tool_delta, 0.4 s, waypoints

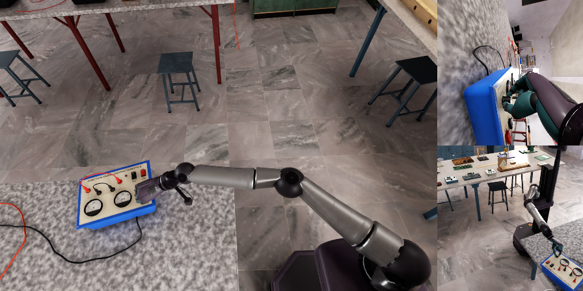R -360 845 393, -61 70 36, -67 -22 -71, 6, tips 15 31 124, 16 60 125, 6 45 63, -10 43 56, -22 42 51. Camera 956, -6 81 59, 100 7 0

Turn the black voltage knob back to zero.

R497497502474486477494t501526490i505474488m500500500r500500500l501499501
